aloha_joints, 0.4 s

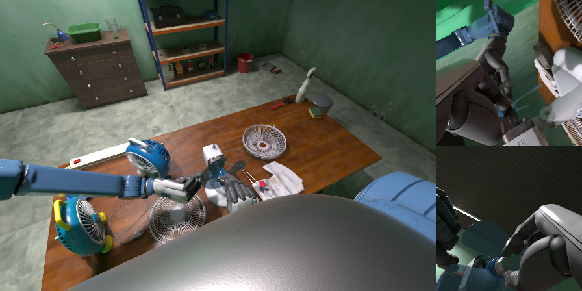R joints -27 25 -31 103 42 74 -31, 452 -214 230, 100 -3 1, -1 -17 99, 7, tips 8 48 175, 28 88 178, 9 63 99, -14 59 89, -31 57 80. L joints 83 23 -138 99 -137 -39 110, 525 -126 216, 38 -91 -18, 92 37 8, 0, tips 12 -64 172, 24 -70 177, 9 -64 89, -14 -61 79, -31 -59 72. Torso joints 566. Camera 125 -32 915, 58 -27 -77, -42 -91 0
[1.446, 0.405, -2.411, 1.732, -2.390, -0.687, 1.915, 0.00, 0.012, -0.064, 0.172, 0.024, -0.070, 0.177, 0.009, -0.064, 0.089, -0.014, -0.061, 0.079, -0.031, -0.059, 0.072, -0.478, 0.433, -0.547, 1.793, 0.731, 1.297, -0.548, 0.05, 0.008, 0.048, 0.175, 0.028, 0.088, 0.178, 0.009, 0.063, 0.099, -0.014, 0.059, 0.089, -0.031, 0.057, 0.080, 0.566]

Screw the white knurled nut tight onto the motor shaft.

[1.444, 0.405, -2.410, 1.732, -2.390, -0.686, 1.914, 0.00, 0.026, -0.097, 0.157, 0.032, -0.032, 0.156, 0.009, -0.064, 0.089, -0.015, -0.061, 0.080, -0.031, -0.059, 0.072, -0.480, 0.431, -0.548, 1.793, 0.734, 1.297, -0.546, 0.02, 0.022, 0.047, 0.175, 0.022, 0.088, 0.176, 0.009, 0.063, 0.098, -0.014, 0.059, 0.089, -0.031, 0.057, 0.080, 0.566]
